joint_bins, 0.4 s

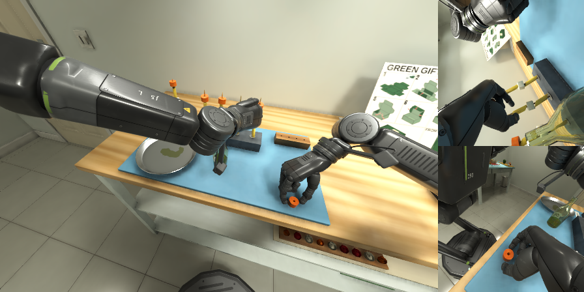R joints 70 77 -55 119 126 -83 -34, 315 -250 27, -37 5 -93, 13 99 0, 20, tips 15 22 125, 15 71 125, 6 44 74, -10 40 66, -21 39 59. L joints 134 6 -117 107 22 -43 38, 549 -142 158, 94 -4 -34, 4 100 -1, 8, tips 15 -30 125, 16 -61 125, 6 -44 72, -9 -41 64, -22 -39 58. Torso joints 182. Base. Head -8 35. Camera 163 -15 407, 71 -11 -70, -14 -99 2

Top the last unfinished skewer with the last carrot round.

128 128 128 127 128 128 128 52 128 128 128 128 128 128 128 128 128 128 128 128 128 128 128 136 150 139 153 150 103 148 25 128 128 128 128 128 128 128 128 129 128 129 129 128 128 128 128 128 128 128 128 128
